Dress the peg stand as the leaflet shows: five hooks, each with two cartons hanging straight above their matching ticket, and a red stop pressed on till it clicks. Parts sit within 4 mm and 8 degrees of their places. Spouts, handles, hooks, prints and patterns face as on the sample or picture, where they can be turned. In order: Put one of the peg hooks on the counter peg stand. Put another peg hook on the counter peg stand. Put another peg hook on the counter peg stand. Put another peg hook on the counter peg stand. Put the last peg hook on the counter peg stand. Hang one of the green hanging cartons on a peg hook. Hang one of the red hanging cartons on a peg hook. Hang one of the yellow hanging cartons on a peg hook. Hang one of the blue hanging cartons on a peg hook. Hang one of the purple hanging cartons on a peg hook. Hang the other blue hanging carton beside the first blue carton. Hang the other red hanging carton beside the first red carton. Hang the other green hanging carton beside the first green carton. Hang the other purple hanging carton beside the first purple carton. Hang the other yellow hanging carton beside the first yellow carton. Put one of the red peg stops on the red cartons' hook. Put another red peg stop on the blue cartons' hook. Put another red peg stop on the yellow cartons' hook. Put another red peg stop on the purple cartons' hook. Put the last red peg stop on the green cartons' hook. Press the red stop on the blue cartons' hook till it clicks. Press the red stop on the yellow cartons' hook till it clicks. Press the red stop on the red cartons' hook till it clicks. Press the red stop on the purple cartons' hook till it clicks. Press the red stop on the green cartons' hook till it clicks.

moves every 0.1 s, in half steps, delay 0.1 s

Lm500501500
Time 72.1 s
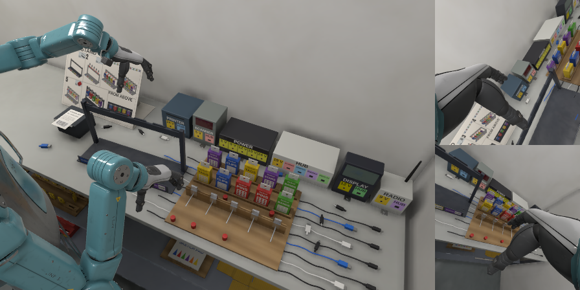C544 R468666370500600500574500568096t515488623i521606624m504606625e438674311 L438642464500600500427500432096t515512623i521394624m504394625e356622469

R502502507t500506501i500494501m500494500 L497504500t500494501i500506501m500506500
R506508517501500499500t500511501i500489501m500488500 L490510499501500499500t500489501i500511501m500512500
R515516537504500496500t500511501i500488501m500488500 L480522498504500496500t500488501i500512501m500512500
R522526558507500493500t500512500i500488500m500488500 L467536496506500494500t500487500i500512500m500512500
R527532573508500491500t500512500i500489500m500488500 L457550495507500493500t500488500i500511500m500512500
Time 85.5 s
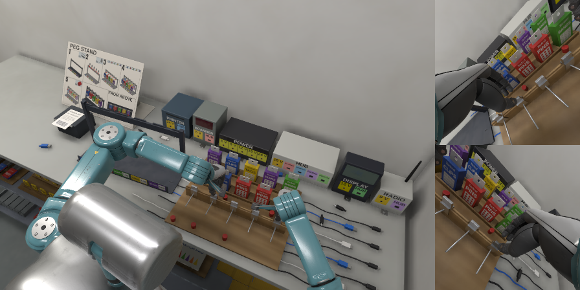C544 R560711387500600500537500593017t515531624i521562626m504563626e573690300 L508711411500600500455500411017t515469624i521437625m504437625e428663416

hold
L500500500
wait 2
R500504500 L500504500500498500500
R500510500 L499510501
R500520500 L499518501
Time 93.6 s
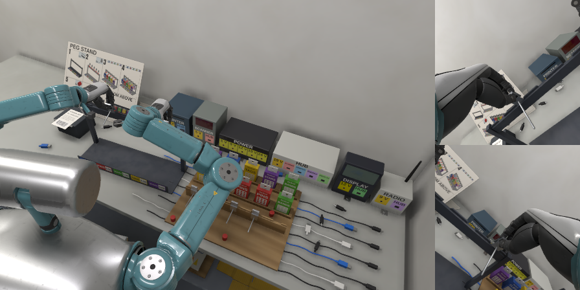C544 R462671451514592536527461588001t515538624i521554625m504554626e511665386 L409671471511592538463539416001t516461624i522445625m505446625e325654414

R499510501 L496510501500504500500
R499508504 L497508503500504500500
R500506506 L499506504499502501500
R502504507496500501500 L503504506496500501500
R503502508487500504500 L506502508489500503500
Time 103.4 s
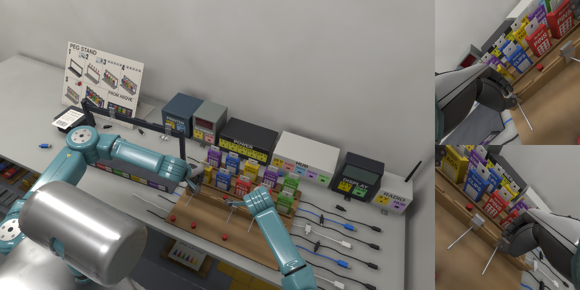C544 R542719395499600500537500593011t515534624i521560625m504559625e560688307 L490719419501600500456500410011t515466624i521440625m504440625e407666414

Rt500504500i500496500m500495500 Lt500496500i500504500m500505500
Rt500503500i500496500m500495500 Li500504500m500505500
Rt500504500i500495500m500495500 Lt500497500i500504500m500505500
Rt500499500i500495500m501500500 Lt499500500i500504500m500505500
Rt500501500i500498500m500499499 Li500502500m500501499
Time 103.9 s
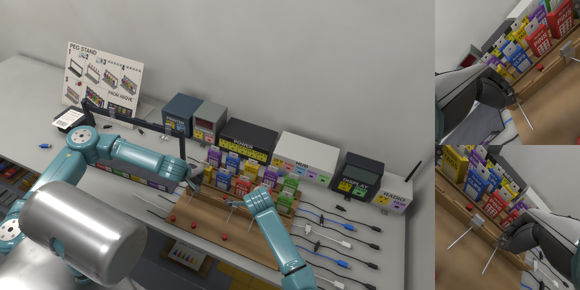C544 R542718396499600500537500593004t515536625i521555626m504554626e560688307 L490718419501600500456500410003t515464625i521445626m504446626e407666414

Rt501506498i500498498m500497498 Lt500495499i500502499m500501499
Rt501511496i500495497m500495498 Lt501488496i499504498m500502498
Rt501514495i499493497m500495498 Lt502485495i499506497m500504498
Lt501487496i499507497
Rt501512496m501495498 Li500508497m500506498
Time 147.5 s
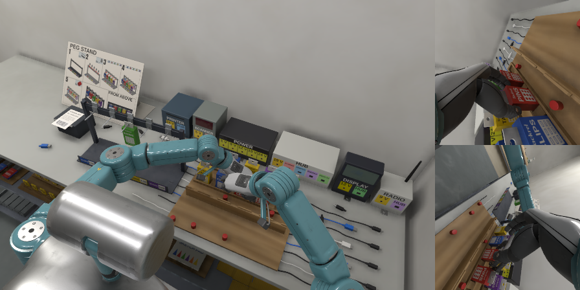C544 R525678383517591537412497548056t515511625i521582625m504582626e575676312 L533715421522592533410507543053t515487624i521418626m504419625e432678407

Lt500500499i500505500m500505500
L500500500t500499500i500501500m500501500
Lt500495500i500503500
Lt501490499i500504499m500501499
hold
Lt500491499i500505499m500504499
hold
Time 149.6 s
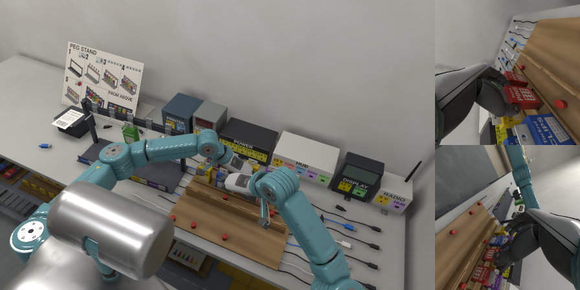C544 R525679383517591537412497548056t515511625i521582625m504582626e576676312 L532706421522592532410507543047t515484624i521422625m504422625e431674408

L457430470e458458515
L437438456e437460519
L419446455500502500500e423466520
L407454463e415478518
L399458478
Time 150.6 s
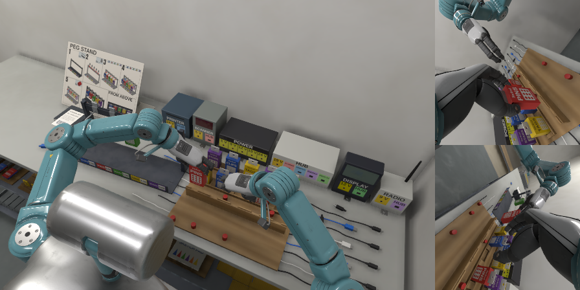C544 R525679383517591537412497548056t515511625i521582625m504582626e575676312 L486679409523592533410507543047t515484624i521422625m504422625e389663413

R481510531500498500500 L415472496
R467516554499496501500 L441482498
R456524577500494503500 L469490501
R449526590501494501500
R445528594501494501500
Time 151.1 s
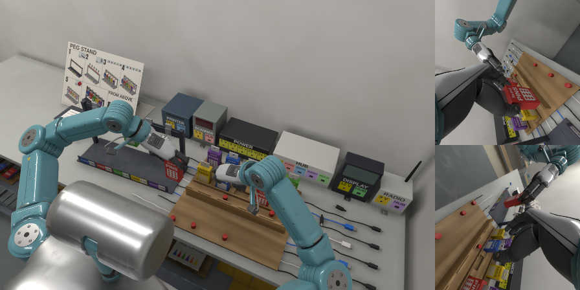C544 R516683399514592537411496545056t515511625i521582625m504582626e568677325 L473675408523592533410507543047t515484624i521422625m504422625e377662410

R444528596501494501500
R444528596501494501500
R444528596501494501500
R446530590501494501500
R452532581501496501500
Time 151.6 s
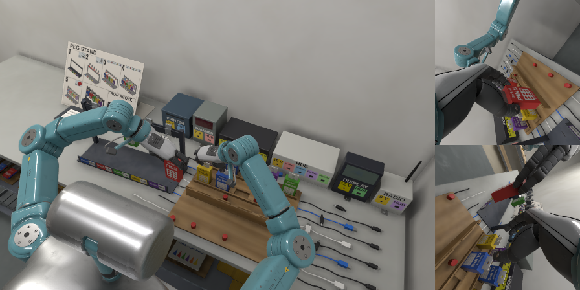C544 R501691424511592538408495539056t515511625i521582625m504582626e550678343 L473675408522592533410506543047t515484624i521422625m504422625e378662410

R467540560503498503500
R482546536501498501500
R495550517
R500546508e504520496
R500534503
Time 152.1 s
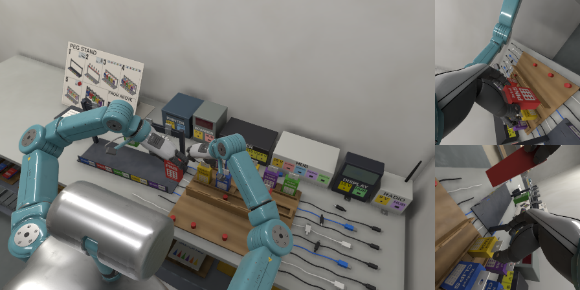C544 R496703433510592538408494538056t515511625i521582625m504582626e543682348 L473675408522592533410507543047t515484624i521422625m504422625e378662410

R501518501
R500508500
hold
hold
hold
R501504501
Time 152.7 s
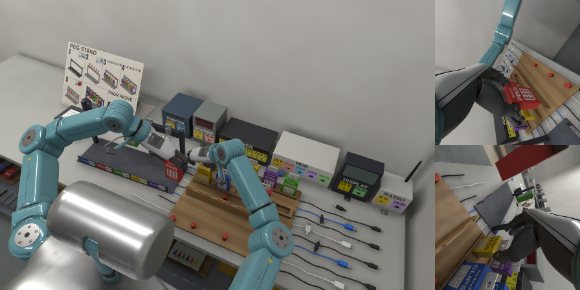C544 R496706433510592538408494538056t515511625i521582625m504582626e543684347 L473675408522592533410507543047t515484624i521422625m504422625e378663410

R503510503
R503518506501500501500
R504524510
R504526513
R502526510
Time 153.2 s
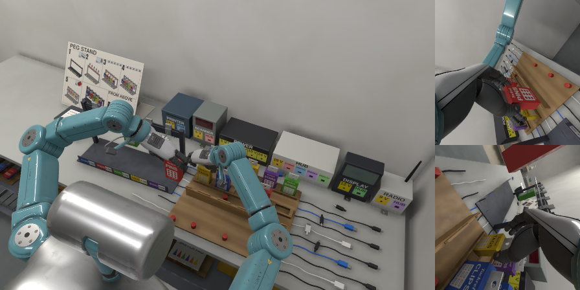C544 R497710435509592539408493538056t515511625i521582625m504582626e542686347 L473675408522592533410507543047t515484624i521422625m504422625e378663410

R500524508
R502520507
R502514507
R501508504
hold
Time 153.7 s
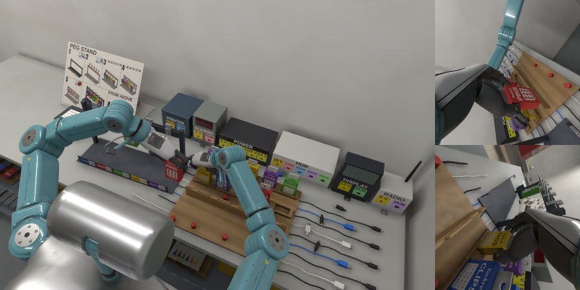C544 R497715437509592539408493538056t515511625i521582625m504582626e541688348 L473675408522592533410507543047t515484624i521422625m504422625e378663410

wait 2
Rt500504499i501495500m500495499
hold
Rt500505500i500495500m500495500
Rt499500500i499500500m500501500
Rt500504500i500498500m500499500
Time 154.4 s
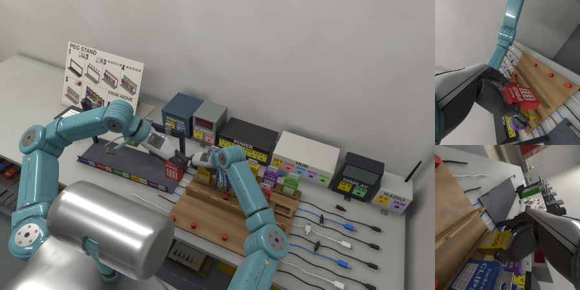C544 R497715437509592539408493538050t515513624i521578625m504578625e541688348 L473675408522592533410507543047t515484624i521422625m504422625e378663410

Rt500509499i500496499m500498499
hold
Ri500495500m500497500
Ri500494500m500497500
hold
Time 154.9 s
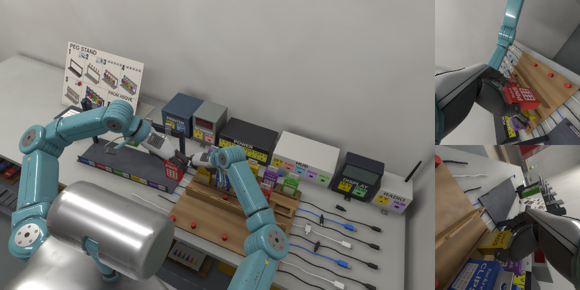C544 R498715437509592539408493538048t515515624i521578625m504578625e541688348 L473675408522592533410507543047t515484624i521422625m504422625e378663410

hold
R500494500
R500486500
R500472500
R499456499
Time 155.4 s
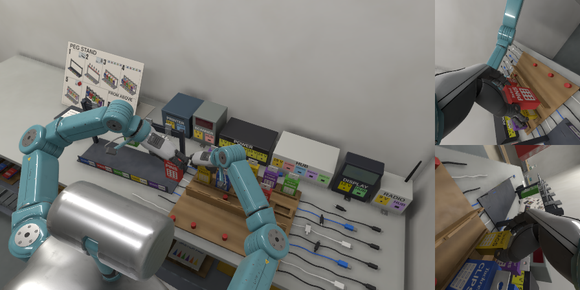C544 R498712437509592539408493538048t515515624i521577625m504578625e541687348 L473675408522592533410507543047t515484624i521422625m504422625e378663410

R500438489
R500428475500502500500
R501428448500504500500
R503436425500504500500
R518446412500504500500e564484456
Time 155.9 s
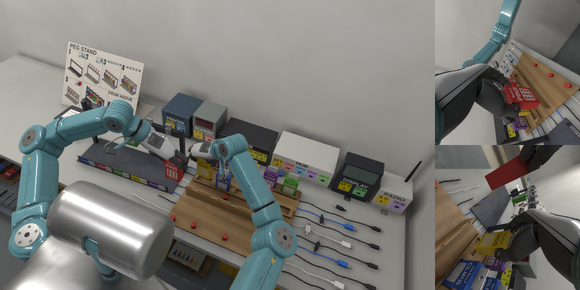C544 R498695427510592539409493540048t515515624i521577625m504578625e548680345 L473675408523592533410507543047t515484624i521422625m504422625e378663410

R535454409500504500500
R552458411497506500500
R565462415497506500500t501508499
R571462418499504501500
R572462420499504501500
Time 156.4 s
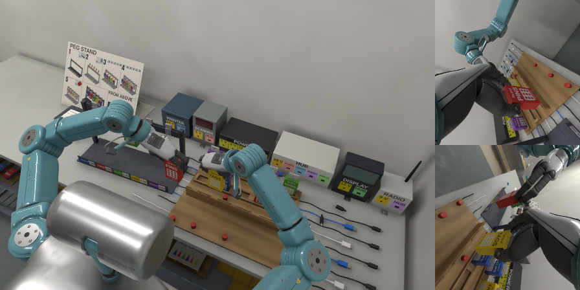C544 R511683404512591539411493544048t515515624i521577625m504578625e565678329 L473675408523592533410507543047t515484624i521422625m504422625e378662410

R571462421497506500500
R565466424499506499500
R551474441
R535482461
R518492481 L499500501
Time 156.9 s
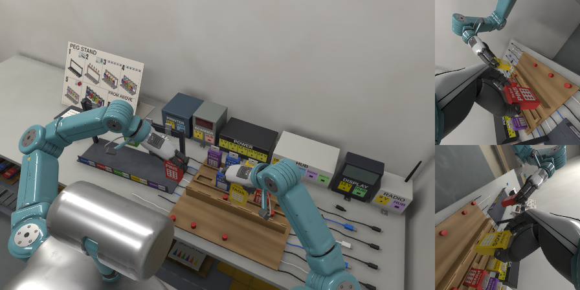C544 R526675387513592538412493547048t515515624i521577625m504578625e574676315 L473675408523592533410507543047t515484624i521422625m504422625e378662410

hold
hold
hold
Lt501492499m500503500
B500501501
B502509510
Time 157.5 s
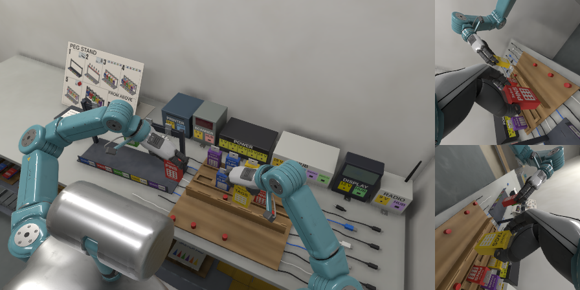C544 R527675386513592538412493547048t515515624i521577625m504578625e574676314 L472675408522592533410506543047t515484624i521422625m504421625e377662410

B506522527
B509535544
B510545556
B511549561
R499498499500502500500 B510547559
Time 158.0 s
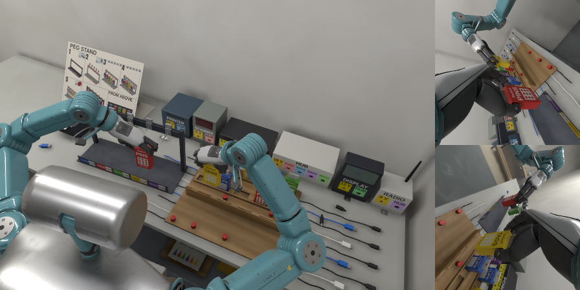C544 R494675412507592539405493532048t515515624i521577625m504578625e553676349 L437675424517592536404506528047t516484624i521422625m504422625e343662410

Re503492497 B509539549
R503498497 B506527533
B503511515
hold
hold
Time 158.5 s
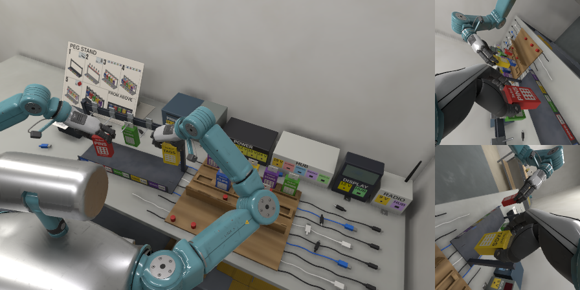C544 R470675425503592540403493522048t515515624i521577625m504578625e537675368 L412675431513592537402507517047t516484624i521422625m504422625e320663407

hold
hold
hold
hold
hold
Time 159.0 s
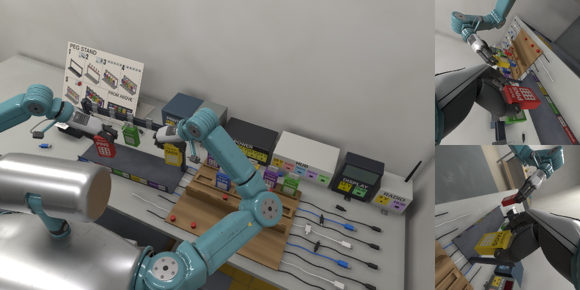C544 R471675424503592540403493523048t515515624i521577625m504578625e537675368 L413675431513592537402506517047t516484624i521422625m504422625e321663407

hold
R489504503 L494504506500502500500
R473510508500502500500 L490510513500504500500
R451520514500504500500 L479520524500508500500
R432526521500506500500 L469530534500512500500
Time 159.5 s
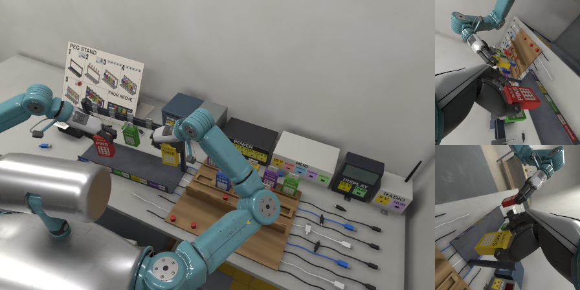C544 R466677426503592540403493524048t515515624i521577625m504578625e534676371 L411677434514592537402506521047t516484624i521422625m504422625e320665407

R417532525500508500500 L461538546501516501500
R410534527501508499500 L457542553501518501500
R410536527503508500500 L460542553503518500500
R416534527501508501500 L467538551503516500500
R433532529501506501500 L480532547501510501500
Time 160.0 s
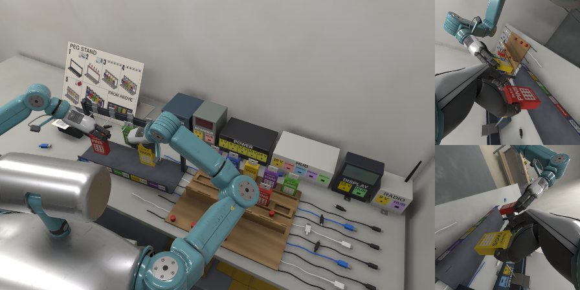C544 R443686433507592539405494531048t515515624i521577625m504578625e520677383 L401687447519591536407506535047t516484624i521422625m504422625e317673405

R454528533501504501500 L492524543500506500500
R482522536 L503518534
R501516534 L508512527
R507510524500500500500 L507506518
R506506514 L504504513
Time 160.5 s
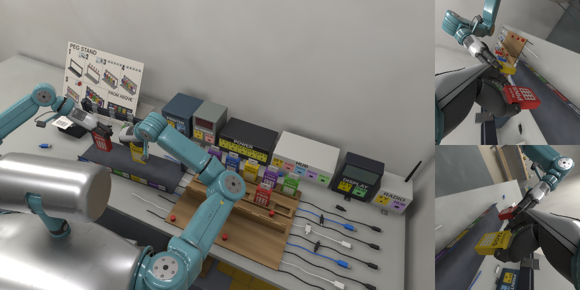C544 R438692442507592539406493533048t515515624i521577625m504578625e514679386 L401692456520591535408506538047t516484624i521422625m504422625e321675408

R502502507
hold
Lt499492499m500504499
hold
hold
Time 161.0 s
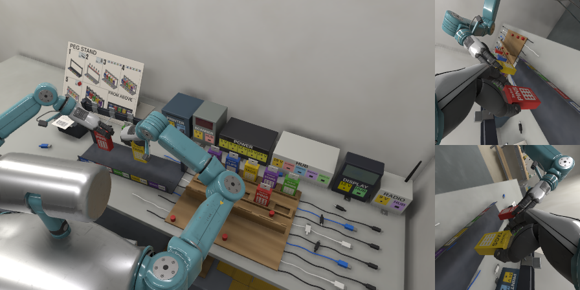C544 R438692443507592540406493533048t515515624i521577625m504578625e514680386 L401692456520591535408506538047t515484624i521422625m504422625e321675409

hold
L501498499
hold
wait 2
R501500501 L501500501500502500500
R503498503 L503500503
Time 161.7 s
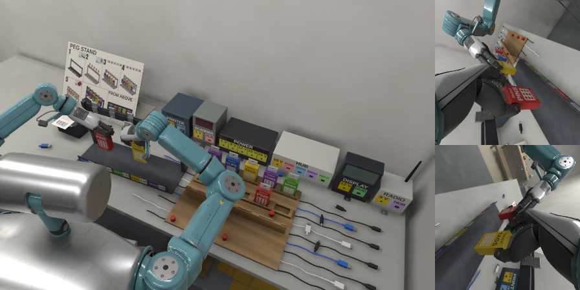C544 R438692443507592540406493533048t515515624i521577625m504578625e514680386 L402692456520591535408506538047t515484624i521422625m504422625e322675409

R504498507 L503502506
R504498510501500499500 L504502510e507494504
R503500511 L506500511e507492504
R504500513 L507498513
R507500518 L506500517
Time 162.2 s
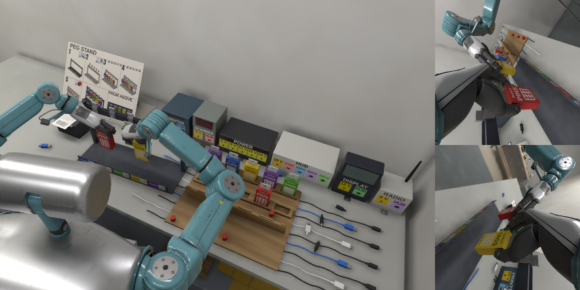C544 R439692445508591540406494533048t515515624i521577625m504578625e513679386 L403692459521591535408506538047t515484624i521422625m504422625e324674410

R509498522 L507498524
R512498528 L509498528
R510500532 L512498531
R512500534 L513498532
R510500530 L512498531
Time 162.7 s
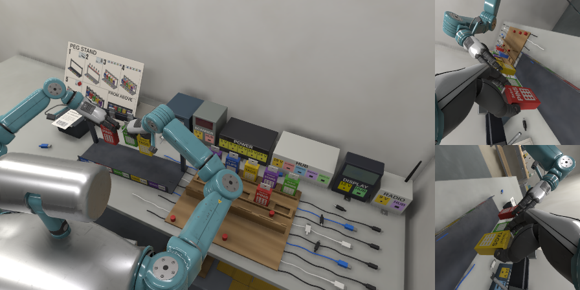C544 R442692453508591540406494533048t515515624i521577625m504578625e511679387 L406692466521591535408506539047t515484624i521422625m504422625e330673413

R509500522 L509500522
R506500514 L506500514
R502502507 L502502507
hold
hold
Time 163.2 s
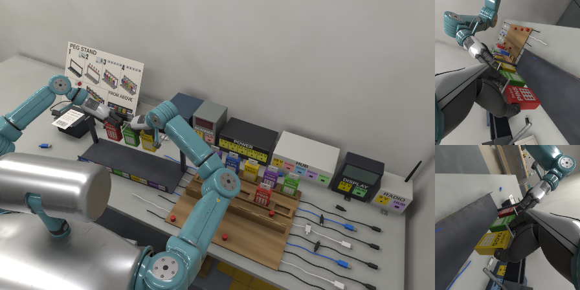C544 R444692456508591540406494533048t515515624i521577625m504578625e510679388 L407692470521591535408506539047t515484624i521422625m504422625e334673415

Lt501492499i499505500
hold
hold
Rt501504500i500497500m500499500 Lt500496500i500502500m500502500
Rt500501500i500499500m500499500 Lt499500500i501500500m501500500
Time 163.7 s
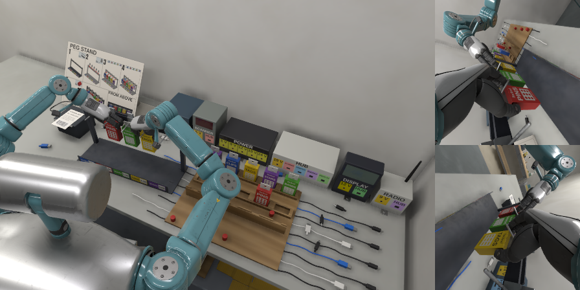C544 R444692456508591540406494533048t516515624i521578625m504578625e510679388 L407692470521591535408506538047t515485624i520422626m504422625e334673415

Rt500499500i500501500m500501500 Lt500501500i501499500m500499500
Rt500498500i500502500m500502500 Lt500501500i500498500m500498500
Rt500498500i500503500m500503500 Lt500502500i500498500m500497500
Rt500498500i500503500m500503500 Lt500502500i500497500m500497500
Lt500502500m500498500
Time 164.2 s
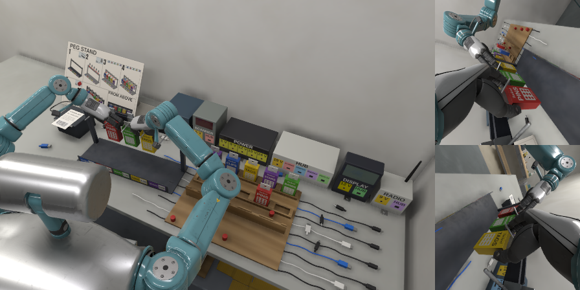C544 R444692456508591540406494533054t516512624i521581626m504581625e510679388 L407692470521591535408506538053t515487624i521419626m504419625e334673415

hold
R500498497 L499498499
R498496493 L497496494
R495488485 L495488485
R491480475e508484497 L492480473
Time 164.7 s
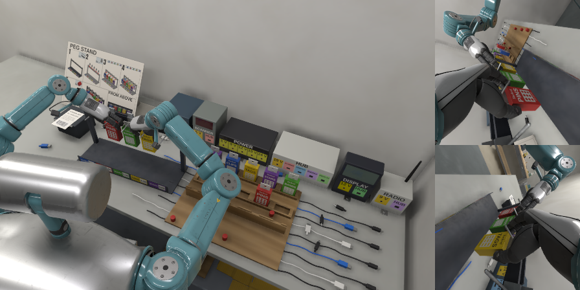C544 R443691455508591540406494533056t516511624i521582626m504582625e511678387 L407691468521591535408506538055t515488624i521418626m504418625e332673414

R487470462 L487470462
R485462452 L482462452
R498460448 L489458442504498499500e459482477
R522460449 L507460435511494494500
R554466458 L530464434518492490500
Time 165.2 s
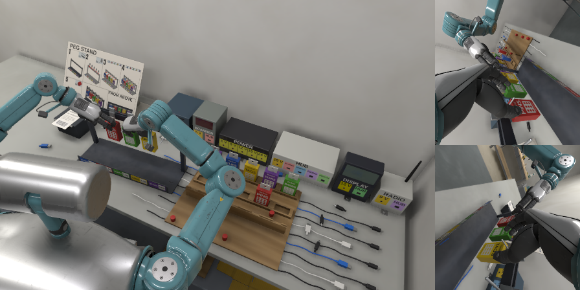C544 R443681443508591541406494533056t516511624i521582626m504582625e515673385 L404681455521589540407506537055t515488624i521418626m504418625e323670409

R586474469 L550470437524488487500
R604480476 L553476445527488487500
R609482477 L545482457521490490500
R592484480 L528490474513494493500
R569488486
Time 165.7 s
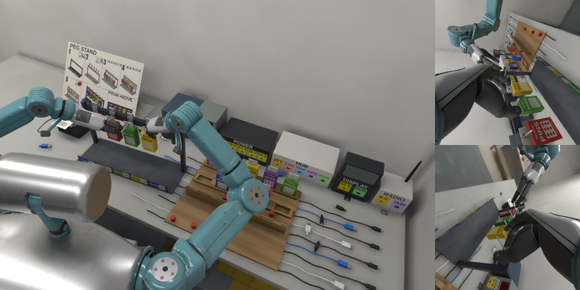C544 R467676435507591541406493533056t516511624i521582626m504582625e531674374 L416675443525578558405509529055t515488624i521418626m504418625e319668407

R541492492 L501500499
R518496498
R506500500
hold
hold
B500499499
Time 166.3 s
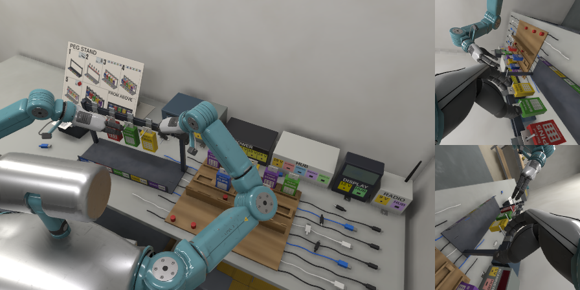C544 R473675434508591540406494533056t516511624i521582626m504582625e534674371 L416675443525577558405509529055t515488624i521418626m504418625e319668407

B501492495
B503479486
B505464477
B507452469
B508445464
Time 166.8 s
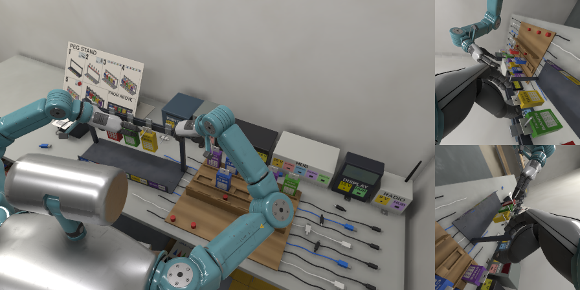C544 R495675429511591539408494539056t516511624i521582626m504582625e552674362 L439675441529577556407509535055t515488624i521418626m504418625e340668412

B508443463
B508445464
B507451468
B505462475
B503476484
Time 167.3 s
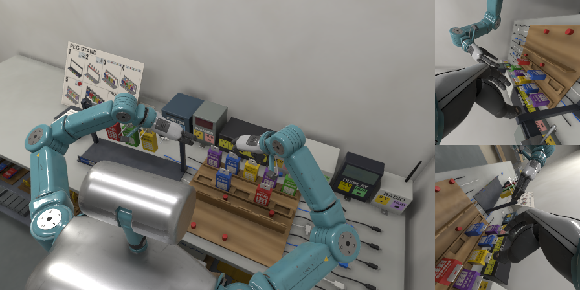C544 R539675415515591538414493550056t516511624i521582626m504582625e586674341 L484675434535578552412509547055t515488624i521418626m504418625e382668417

B501491494
hold
hold
hold
hold
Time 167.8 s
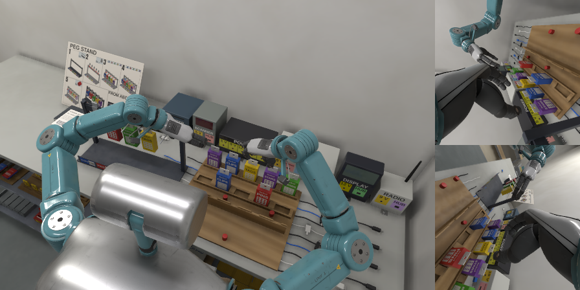C544 R541675413516591538414494551056t516511624i521582626m504582625e588674339 L487675433536577552413509548055t515488624i521418626m504418625e385668417

hold
hold
hold
hold
R507508507500498500500 L508508494501500499500
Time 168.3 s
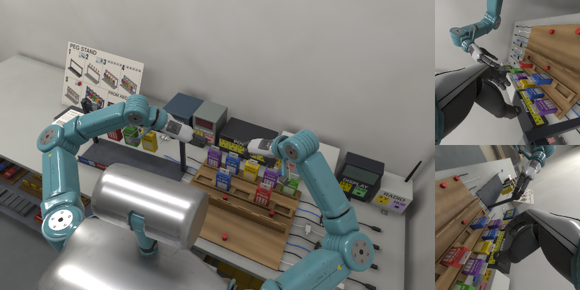C544 R541675413516591538414494551056t516511624i521582626m504582625e588674339 L487675433536577552413509548055t515488624i521418626m504418625e385668417

R516516515500496500500 L520520488503498497500
R530532526499494501500 L539540480504496496500
R542544537499490501500 L553554471507496496500
R552556547500488500500 L564564465508496494500
R556558549500488500500 L567568462508496491500
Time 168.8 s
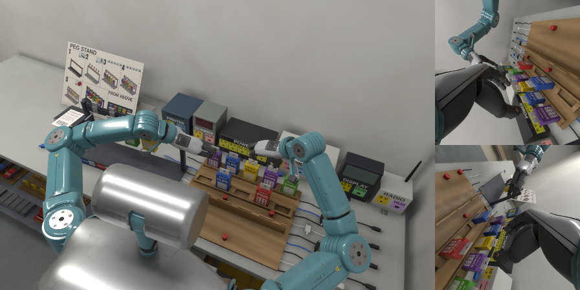C544 R550684421512592538411493545056t516511624i521582626m504582625e588680340 L498686427537573557411510545055t515488624i521418626m504418625e392673420

R550558543500488500500 L562570465508496491500
R539556535500490500500 L553566471507496493500
R523554525 L536560482
R513550515499498499500 L523554494504498499500
R504546507 L511548503
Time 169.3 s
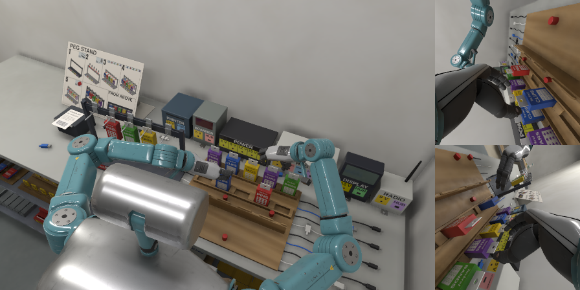C544 R559699429509592538408494538056t516511624i521582626m504582625e586686342 L510702421539569561411512543055t515488624i521418626m504418625e402684422

R501540504 L506544506
R501528501 L501530504
R500516500 L500518503
R500508500
L500504500
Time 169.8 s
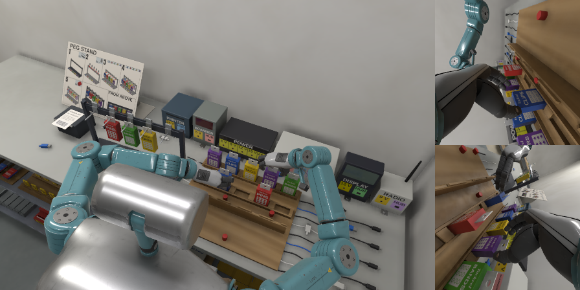C544 R559706430509592538408494538056t516511624i521582626m504582625e585689341 L511710422539568562411512543055t515488624i521418626m504418625e402689421

R500500500
hold
R500500500
R500504503 L503502503
R501508504503500500500 L504506507
R502516507 L506512511499500499500
